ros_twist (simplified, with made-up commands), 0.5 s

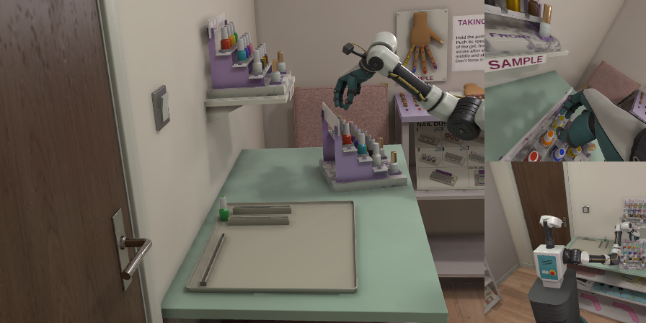R 526 -636 240, 30 8 -95, 34 -94 3, 23, tips 15 28 124, 23 66 125, 6 65 125, -10 41 64, -22 39 58. Base. Camera 832 1219 691, 1 -95 -31, -100 2 -8

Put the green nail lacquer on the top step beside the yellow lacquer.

twist: {linear: {x: -0.032, y: 0.143, z: 0.128}, angular: {x: 0.01, y: -0.01, z: 0.52}}
gripper: {position: 0.023}
thumb: {thumb_x: 0.000, thumb_y: 0.000, thumb_z: 0.000}
index: {index_x: 0.000, index_y: 0.000, index_z: 0.000}
middle: {middle_x: 0.000, middle_y: 0.000, middle_z: 0.000}
ring: {ring_x: 0.000, ring_y: 0.000, ring_z: 0.003}
little: {little_x: 0.000, little_y: 0.000, little_z: 0.003}
cmd_vel: {linear: {x: 0.000, y: 0.000}, angular: {z: 0.000}}
